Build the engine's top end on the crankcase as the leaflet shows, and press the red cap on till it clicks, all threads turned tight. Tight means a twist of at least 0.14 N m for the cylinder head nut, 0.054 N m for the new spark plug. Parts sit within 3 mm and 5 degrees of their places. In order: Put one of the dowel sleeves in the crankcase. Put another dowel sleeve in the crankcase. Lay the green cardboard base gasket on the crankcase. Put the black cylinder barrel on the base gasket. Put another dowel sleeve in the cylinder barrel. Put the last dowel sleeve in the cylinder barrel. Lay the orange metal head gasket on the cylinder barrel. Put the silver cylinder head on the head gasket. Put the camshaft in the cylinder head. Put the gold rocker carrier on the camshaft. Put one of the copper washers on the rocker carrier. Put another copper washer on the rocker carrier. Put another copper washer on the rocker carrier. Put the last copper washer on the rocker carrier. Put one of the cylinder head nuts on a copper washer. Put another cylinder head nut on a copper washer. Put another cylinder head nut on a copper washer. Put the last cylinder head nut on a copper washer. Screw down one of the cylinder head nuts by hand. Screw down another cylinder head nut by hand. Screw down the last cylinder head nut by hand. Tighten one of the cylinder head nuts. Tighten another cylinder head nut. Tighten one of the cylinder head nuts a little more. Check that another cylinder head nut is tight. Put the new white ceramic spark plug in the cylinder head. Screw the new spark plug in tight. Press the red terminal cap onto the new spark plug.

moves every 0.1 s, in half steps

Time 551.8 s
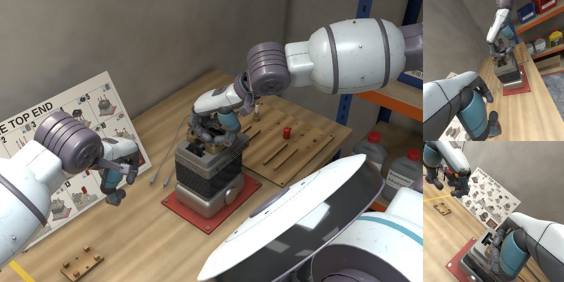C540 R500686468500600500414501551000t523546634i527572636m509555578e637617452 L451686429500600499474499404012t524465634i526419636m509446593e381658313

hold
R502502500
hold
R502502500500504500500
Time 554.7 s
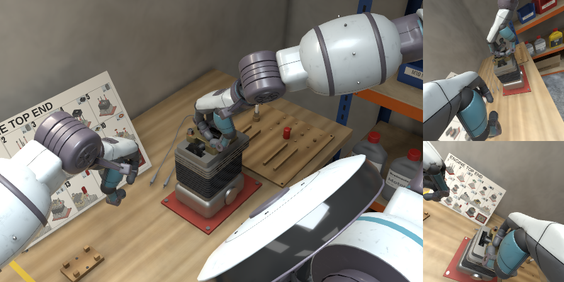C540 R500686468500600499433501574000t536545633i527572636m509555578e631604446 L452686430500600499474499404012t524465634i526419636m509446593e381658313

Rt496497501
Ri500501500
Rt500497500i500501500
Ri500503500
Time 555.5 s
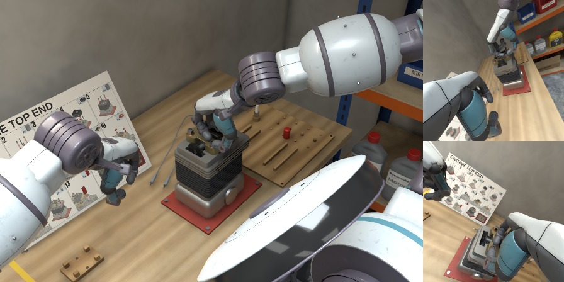C540 R500686468501600499433501574004t530541634i527576636m509555581e630604446 L451686430500600499474499404012t524465634i526419636m509446593e381658313

Rt494500500m500498509
Rt496500500m500500508
Ri500500499m500501506
Rt498500499
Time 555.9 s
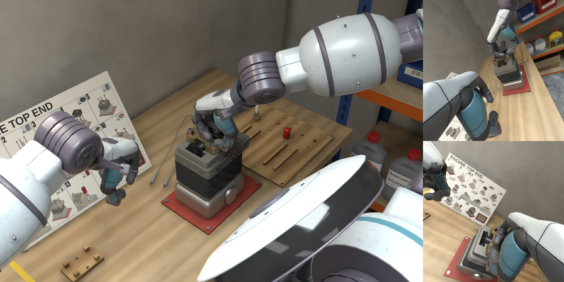C540 R500686468501600499433501574003t525541634i527575635m509554592e630604446 L451686430500600499474499404012t524465634i526419636m509446593e381658313

Rt499500500
Rt499500500
R500496500
R500490500
R499484506500494500500
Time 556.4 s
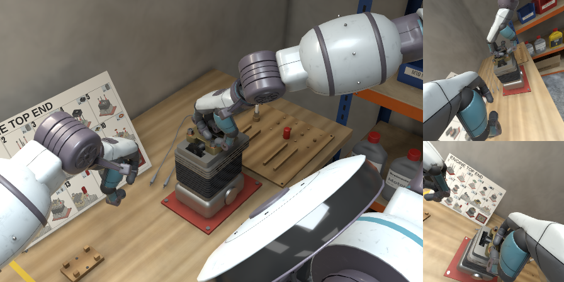C540 R500685468500600499433501574004t524541633i527576635m509554592e631604446 L451686430500600499474499404012t524465634i526419636m509446593e381658313

R499486516500484500500
R499490529500474500500
R498496539500466500500
R497500541500462502500
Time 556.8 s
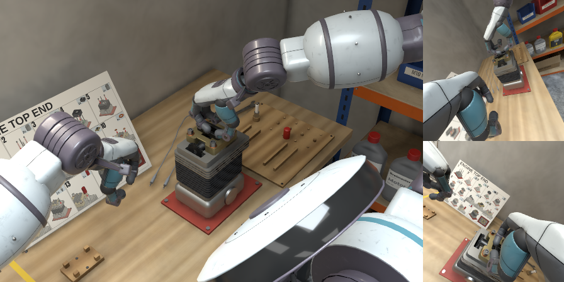C540 R500683473501600499421501562004t524541633i527576635m509554592e634610449 L451686429500600499474499404012t524465634i526419636m509446593e381658313

R497500541500462502500
R497500541500462500500
R495498541500462500500
R494500539500462500500
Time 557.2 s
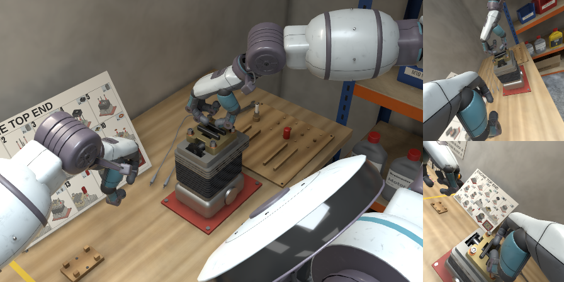C540 R499683481501600499408501538004t524541633i527576635m509554592e636621455 L452686429500600499474499404012t524465634i526419636m509446593e381658313

R494500539500462500500
R497500541500462500500
R497500541500462500500
R496500535500466502500
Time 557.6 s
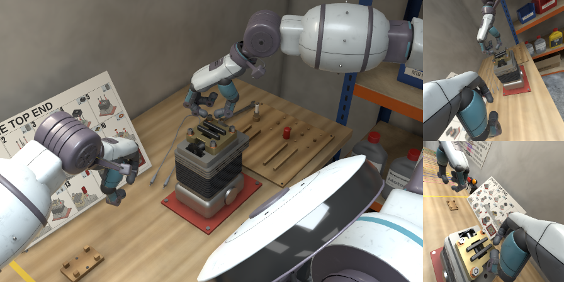C540 R498683489501600499401501512004t524541633i527576635m509554592e633628461 L452686430499600499474499404012t524465634i526419636m509446593e381658313

R496500527500472502500
R497498519500482500500
R499498508
hold
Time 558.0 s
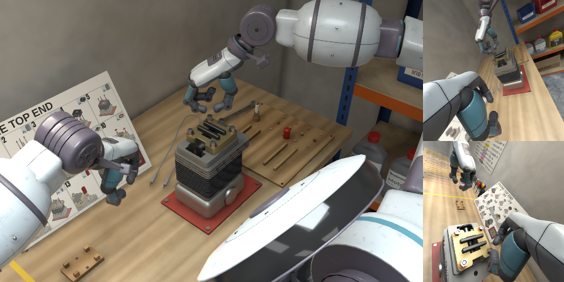C540 R497683493501600499400501497004t524541633i527576635m509554592e630629463 L451686430500600499474499404012t524465634i526419636m509446593e381658313

hold
hold
hold
hold
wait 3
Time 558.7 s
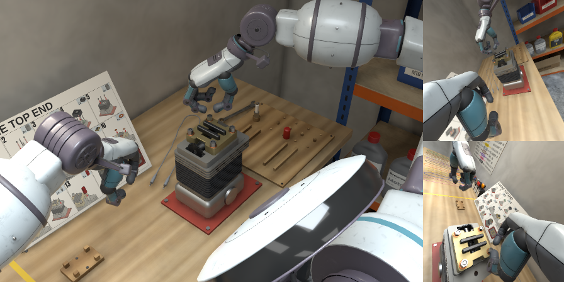C540 R497683493501600499400501498004t524541633i527576635m509554592e630629463 L451686430500600499474499404012t524465634i526419636m509446593e381658313

R500506502500512500500
R501512506500522500500
R501518504500518500500
R500520500
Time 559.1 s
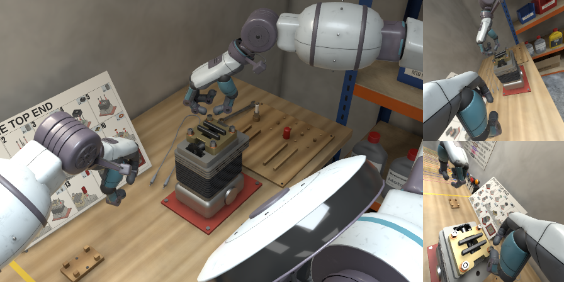C540 R497685494501600499400501509004t524541633i527576635m509554592e631629462 L452686429500600499474499404012t524465634i526419636m509446593e381658313

R500514500
hold
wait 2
Rt500503500i500497500
Rt500505500i500495500
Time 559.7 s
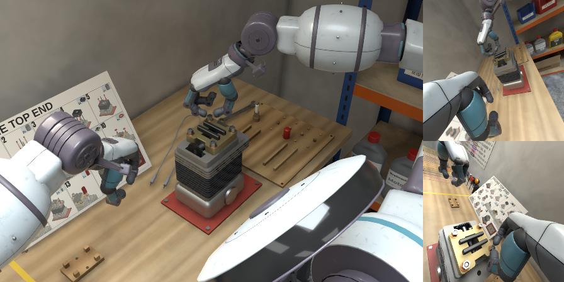C540 R497686494501600499400501509003t524542633i527575635m509554592e631629462 L451686429500600499474499404012t524465634i526419636m509446593e381658313

hold
Rt500504500i500501500
Rt500503500i500501500
Rt500502498i501496498
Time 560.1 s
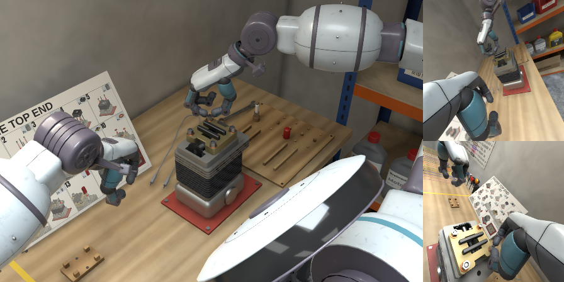C540 R497686494501600499400501509000t524546634i527574635m509554592e631629462 L451686429500600499474499404012t524465634i526419636m509446593e381658313

Rm500500498
Rm500500497
Rt501502498i501495498m500500497
Rt501504498m500500497
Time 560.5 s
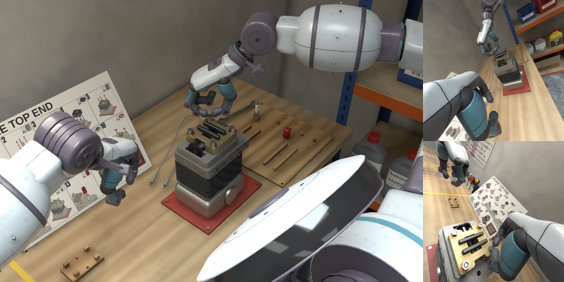C540 R497686494501600499400501509000t524545633i527572635m509554589e631629462 L451686430500600499474499404012t524465634i526419636m509446593e381658313

Ri501495498
Ri501494498m500500498
Rt501505498
Rt501506497i501493497m500500498
hold
Rt501507497i501492497
Rt501508496i501492496m500500499
hold
R502500500500510500500t501509496i501491496m500500499
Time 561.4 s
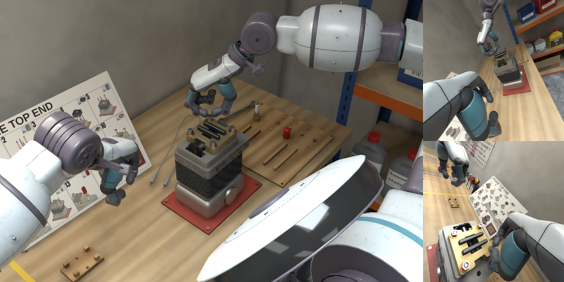C540 R497686494501600499400501509000t524545633i527572635m509555585e631629462 L451686430500600499474499404012t524465634i526419636m509446593e381658313

R502500500500524500500i502490495m500500499
R502500500500536500500
R504502499500540500500t502510495i502489495m500500498
R502502500500542500500
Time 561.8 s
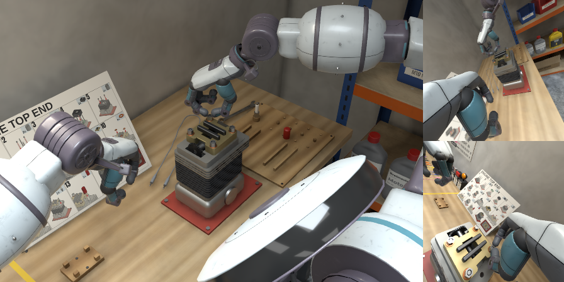C540 R497686494501600499405501530000t524545633i527572636m509555584e632625459 L451686429500600499474499404012t524465634i526419636m509446593e381658313

R502502500500540500500t502511494i502488494e494446475
R502502500500532500500t502512493i502488493
hold
Rt503514493i503487493m500501499
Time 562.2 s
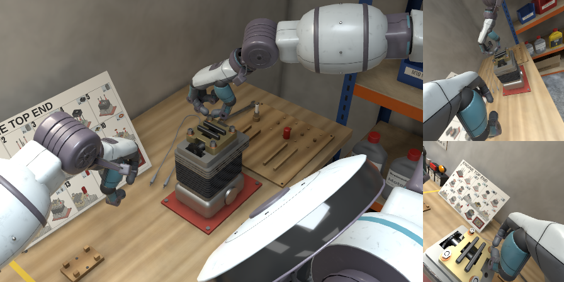C540 R498686494500600499413501550000t523545633i527572636m509554583e631616456 L451686429500600499474499404012t524465634i526419636m509446593e381658313

hold
hold
R500500498500516498500t503515492i502486492m500500498
R500500498500530498500i502485491
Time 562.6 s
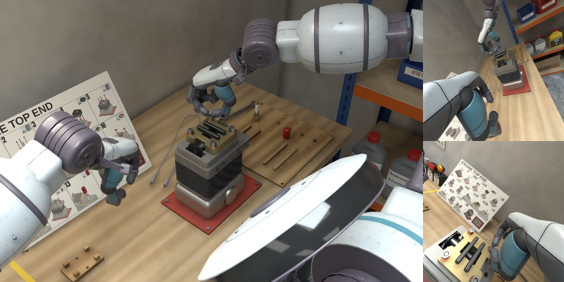C540 R498686494500600498415501553000t524545634i529572636m509555582e631615455 L452686430500600499474499404012t524465634i526419636m509446593e381658313

R500500498502524500500t503516491
Rt503517490i500484490m500500499
hold
Rt504518489i496484489m500500499
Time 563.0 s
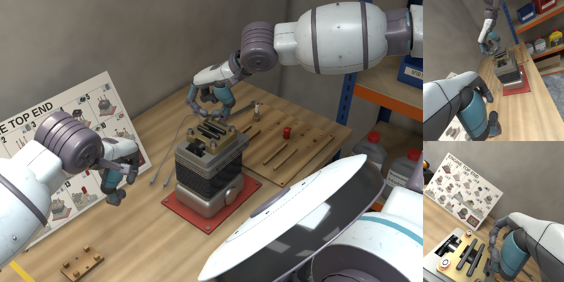C540 R498686494500600499421501562000t523545634i538569635m509555580e629611453 L452686430500600499474499404012t524465634i526419636m509446593e381658313

R498500498t504514493i492489493
Rt502505498i497496498
Rt501500500i506499500m500500501
Rt501499500i506500500
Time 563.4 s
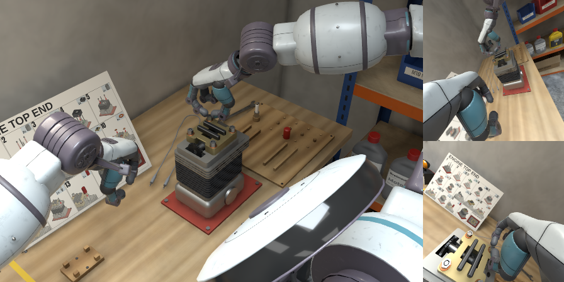C540 R498686494500600499421501561000t523545634i534570636m509555580e629611453 L451686429500600499474499404012t524465634i526419636m509446593e381658313

Rt500498500
Ri502501500
Rt500496500i499504500m500499503
Rt501497500i495504500m500499507
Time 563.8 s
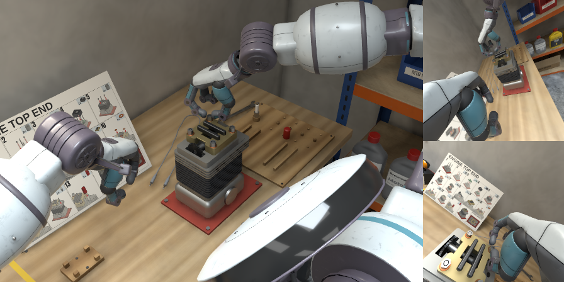C540 R498686494500600499421501561000t523543634i537572636m509555581e629611453 L451686429500600499474499404012t524465634i526419636m509446593e381658313

Ri493504500m500500507
Ri493502500m500500507
Rm500500506
hold
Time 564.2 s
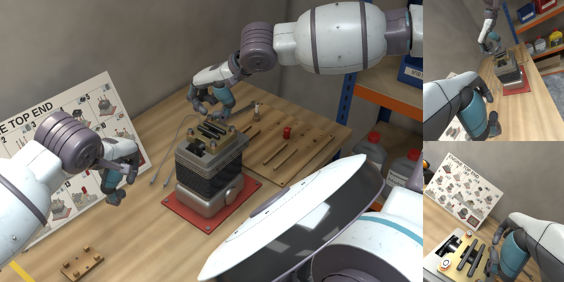C540 R498686494500600499421501561004t524541634i529576636m509554590e629611453 L451686430500600499474499404012t524465634i526419636m509446593e381658313

Rt500501500i498500500
hold
hold
R500488500
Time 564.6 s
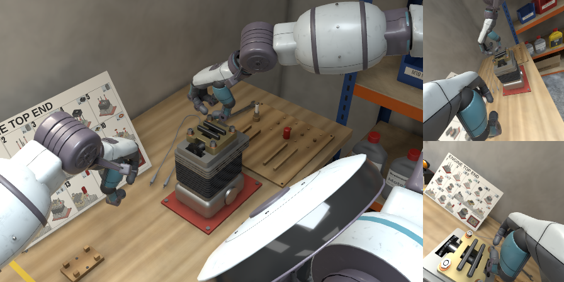C540 R498686494500600499421501561003t524541634i527576636m509554592e629611453 L451686430500600499474499404012t524465634i526419636m509446593e381658313

R500480500500498500500
R500482500500488500500
R500494500500474500500
R498500502500466500500
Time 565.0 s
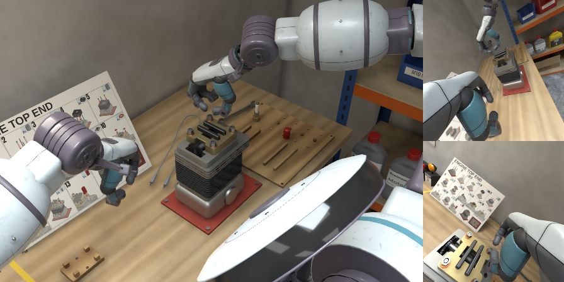C540 R498683493501600500416501554003t524541634i527576636m509554592e631613454 L451686429500600499474499404012t524465634i526419636m509446593e381658313

R498502502498464500500
R498502502498464500500
R498500500500466500500
R500502500500468500500
